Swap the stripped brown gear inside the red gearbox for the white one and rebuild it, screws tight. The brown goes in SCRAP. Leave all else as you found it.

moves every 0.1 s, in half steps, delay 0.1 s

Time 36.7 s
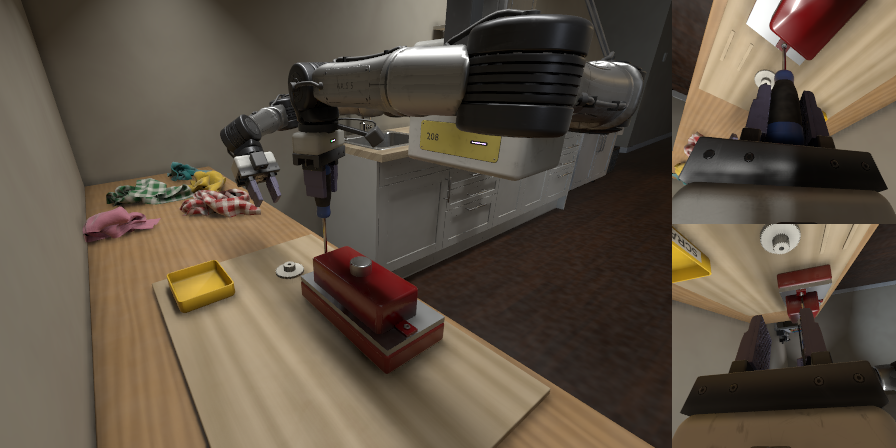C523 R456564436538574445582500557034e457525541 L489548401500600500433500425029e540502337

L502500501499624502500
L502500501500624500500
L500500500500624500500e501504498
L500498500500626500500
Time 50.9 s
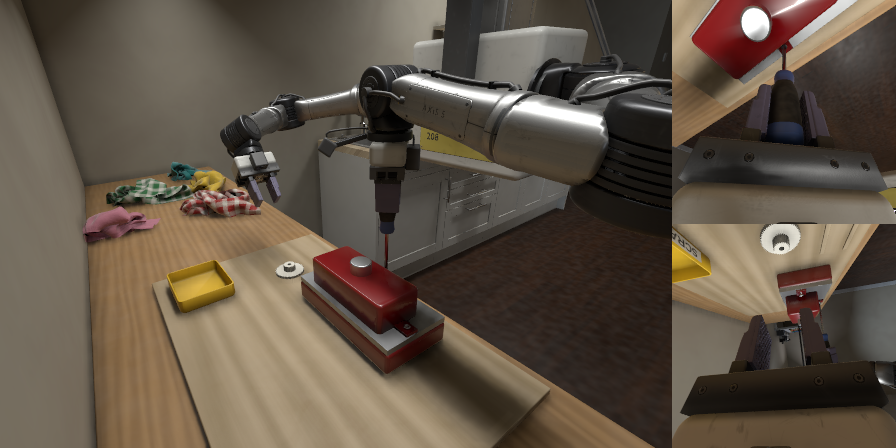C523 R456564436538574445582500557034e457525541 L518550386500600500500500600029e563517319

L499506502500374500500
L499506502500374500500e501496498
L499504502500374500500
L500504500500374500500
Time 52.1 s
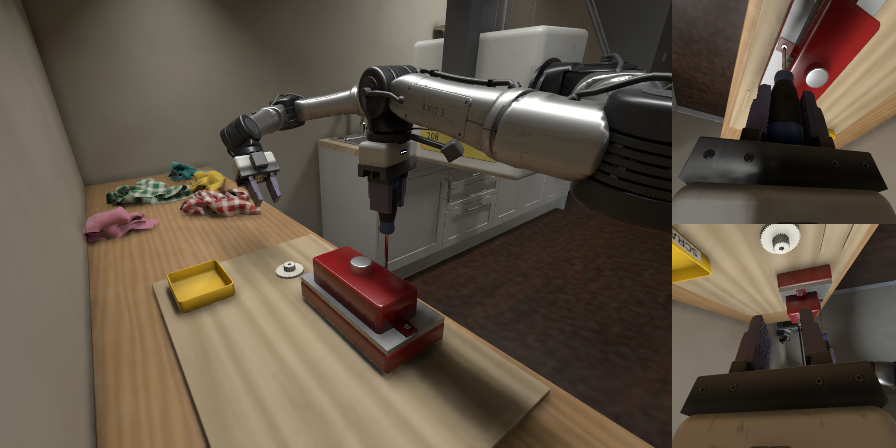C523 R456563436538574445582500557034e457524541 L517551386500600500453500412029e563515319

L498504499500374500500
L500504500500374500500
L500504500500376500500e500496500
L500504500500376500500
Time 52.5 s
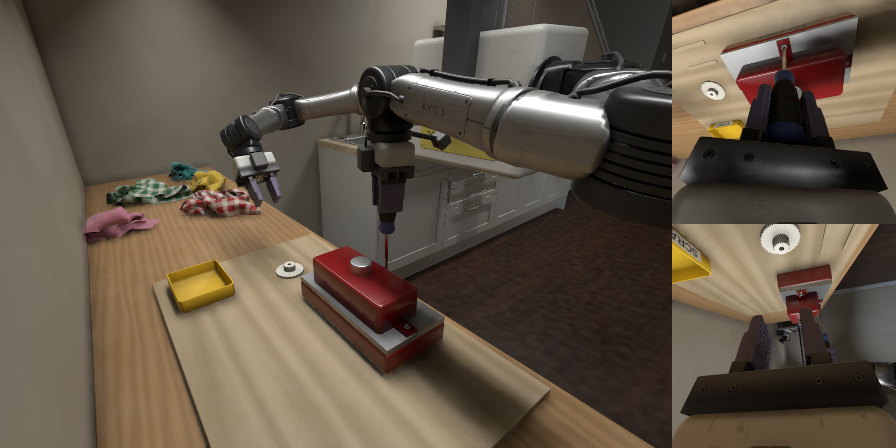C523 R456564436538574445582500557034e457524541 L517551386500600500538500408029e563515319

L501502498500382500500
L502496501499422502500
L500488500499476502500
L500486500500544500500
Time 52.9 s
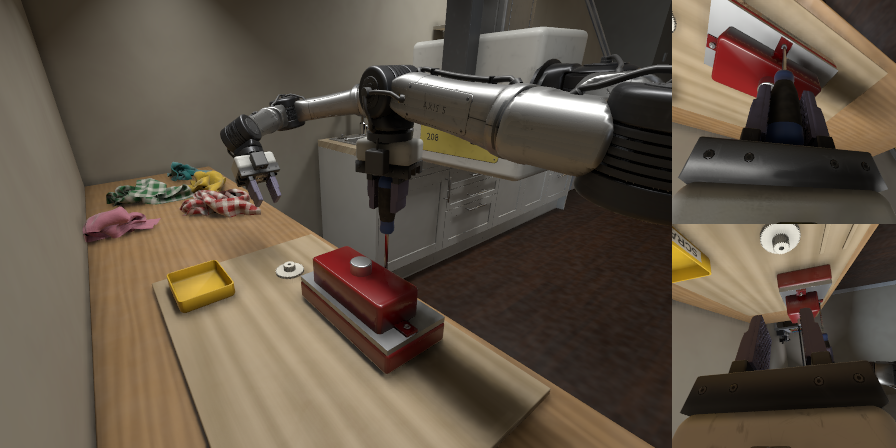C523 R456564436538574445582500557034e457525541 L517550386500600500581500441029e563514319

L500490500500594500500
L499496502500620500500
L499500502500624500500
L500500500500624500500
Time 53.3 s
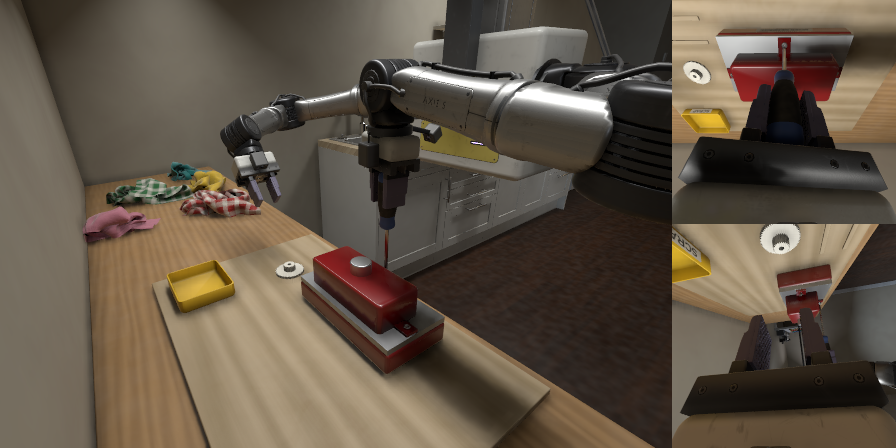C523 R456564436538574445582500557034e457525541 L517549386500600500519500402029e562515319

L500500500500624500500e500500500
L500500500500624500500
L500500500498624499500
L500500500500626500500
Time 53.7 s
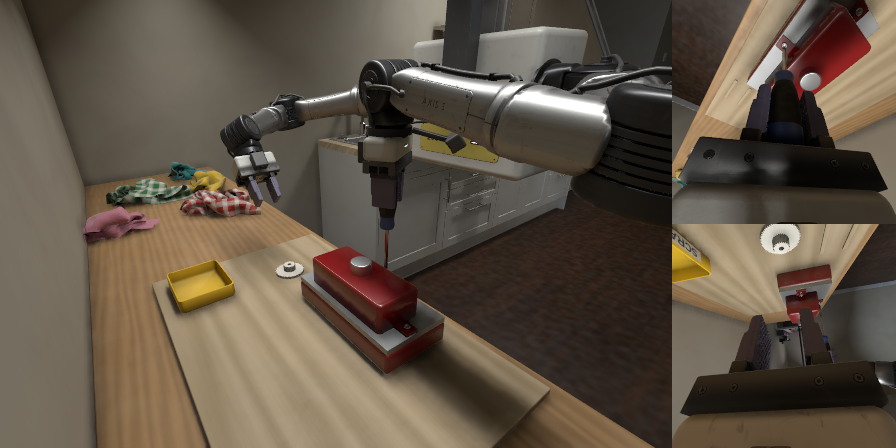C523 R456564436538574445582500557034e457525541 L517549386500600500437500422029e562515319

L500498500500626500500
L502500501500624500500
L502500501499624502500
L502500501500626500500
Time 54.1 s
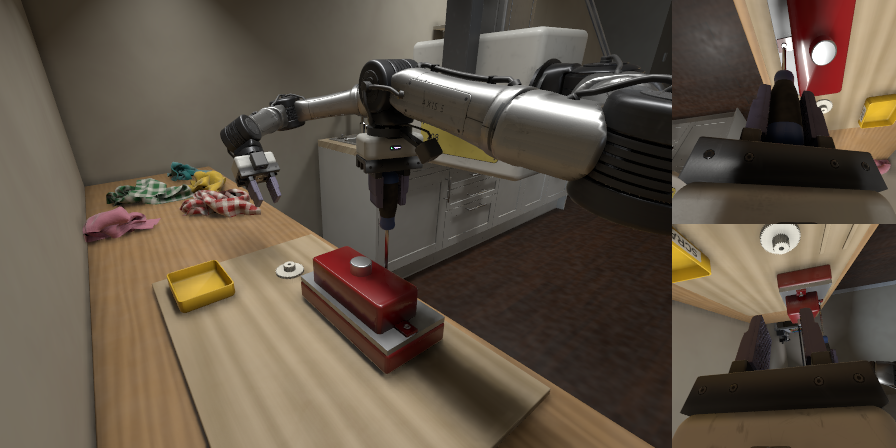C523 R456564436538574445582500557034e457525541 L517549386500600500400500499029e562517320

L500498500500626500500e500498500
L500500500500624500500
L501500498500624500500
L501500498500624500500
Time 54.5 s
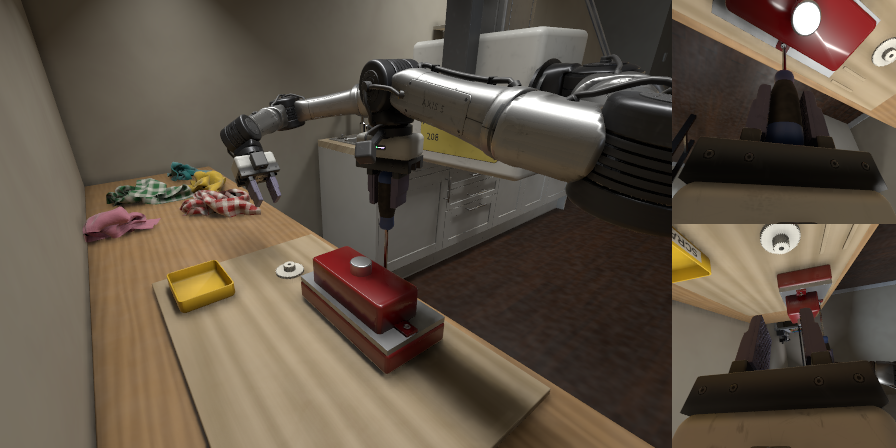C523 R456564436538574445582500557034e457525541 L517549386500600500436500577029e562517319

L501500498500626500500
L500500500500626500500
L500500500500626500500
L500502500500626500500
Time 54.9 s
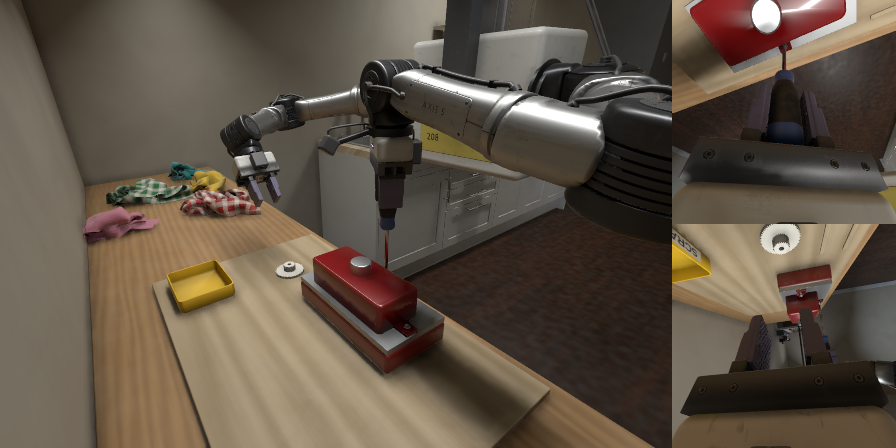C523 R456564436538574445582500557034e457525541 L518549386500600500519500598029e562518320

L499504497500616500500e504500497
L498510499500576500500
L500514500
hold
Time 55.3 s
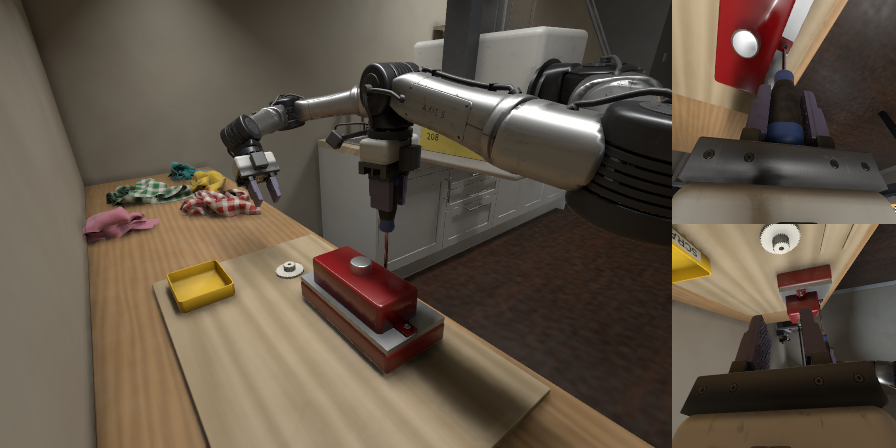C523 R456564436538574445582500557034e457525541 L517551386500600500568500573029e562519320

L500504500
L500504500500500500500
hold
L500504500500492500500
L500504500500450500500
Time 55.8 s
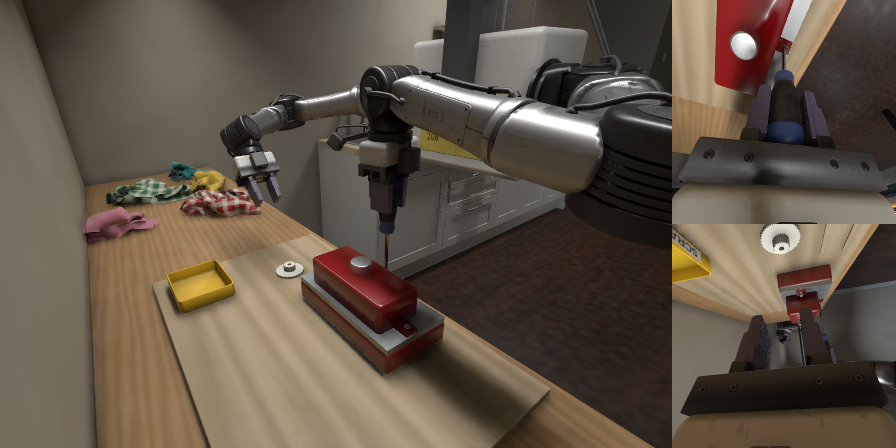C523 R456564436538574445582500557034e457525541 L517551386500600500567500574029e562519320

L500504500500406500500
L502506501500380500500
L502504501499374502500
L501504503499372502500
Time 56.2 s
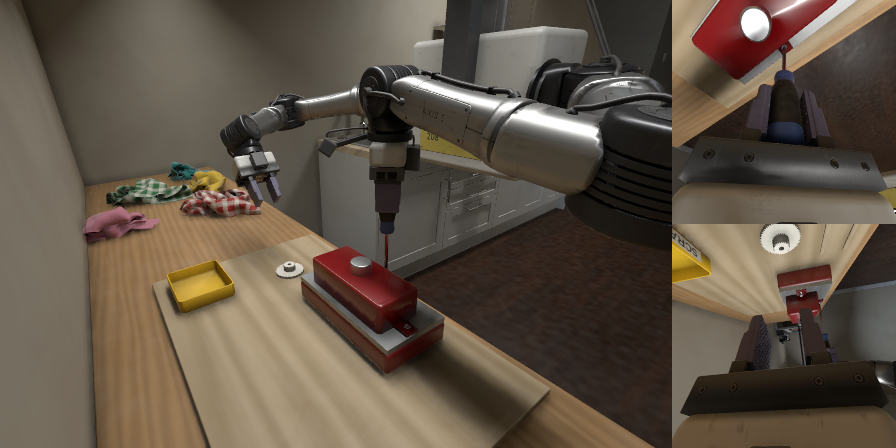C523 R456564436538574445582500557034e457525541 L518551386500600500500500600029e563519320

L499504502500372500500
L499504502500372500500
L499506502500372500500e501498498
L499506502500372500500
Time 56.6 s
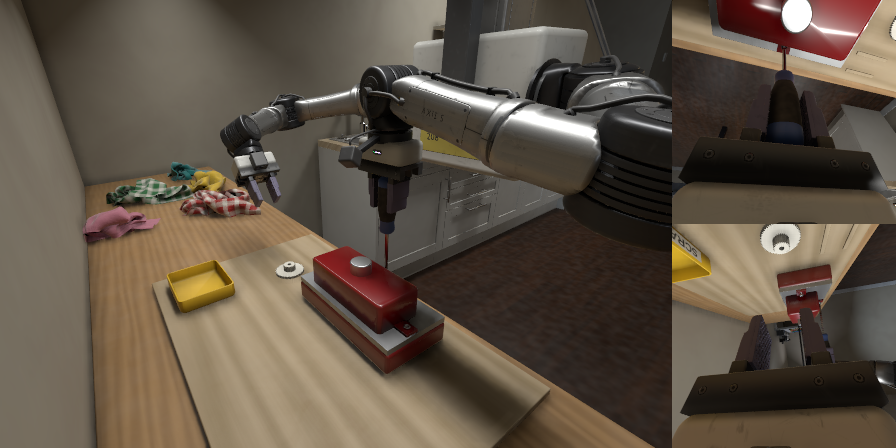C523 R456564436538574445582500557034e457525541 L518551386500600500423500563029e562519320

L498504499500372500500
L500504500500374500500
L500504500499374502500
L500506500499372502500
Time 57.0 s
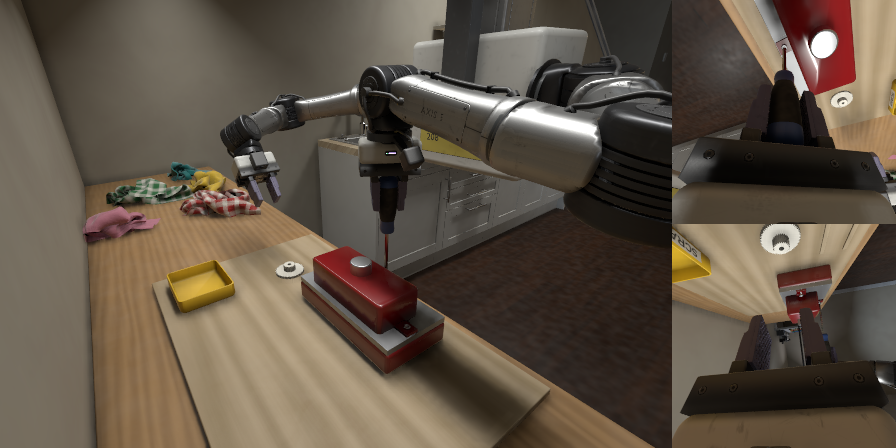C523 R456564436538574445582500557034e457525541 L517551386500600500402500481029e562519320

L498506499500372500500
L498506499500372500500
L498506499500372500500e500496500
L500504500499372502500
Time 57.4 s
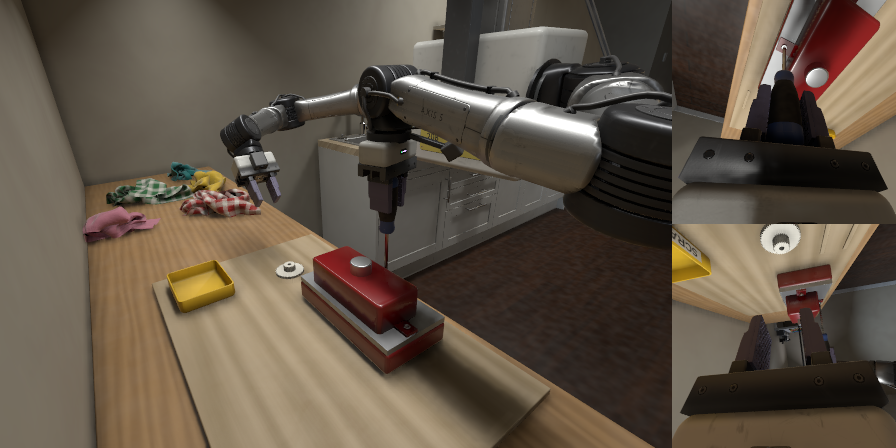C523 R456564436538574445582500557034e457525541 L517550386500600500453500412029e562519320

L500504500499372502500
L500504500499374502500
L498504499500374500500
L501504498500372500500
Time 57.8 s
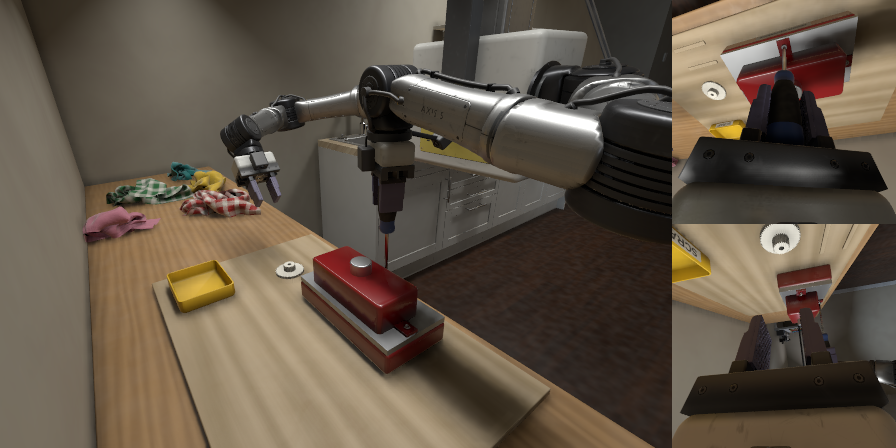C523 R456564436538574445582500557034e457525541 L517550386500600500538500407029e562518320

L501504498500380500500
L501496498499422502500
L500488500500476500500
L500486500500542500500
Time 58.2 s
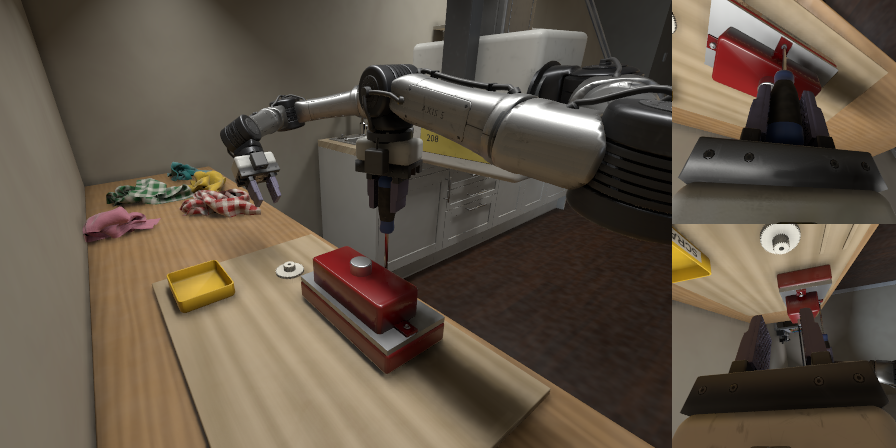C523 R456564436538574445582500557034e457525541 L517550386500600500580500440029e562518319

L500492500500592500500
L499498502500618500500
L499500502500624500500
L499500502500624500500e501476498
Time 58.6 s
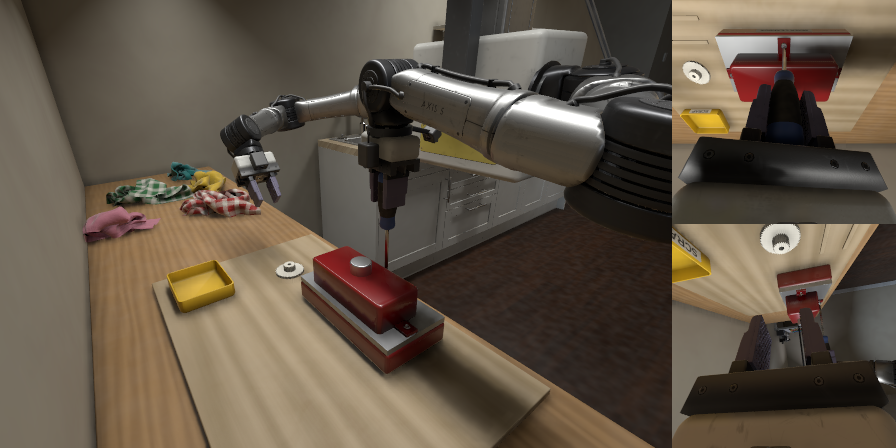C523 R456564436538574445582500557034e457525541 L517549386500600500519500402029e562518320

L500500500500624500500e505466496
L501498498499626502500
L500500500500624500500
L501500503500624500500
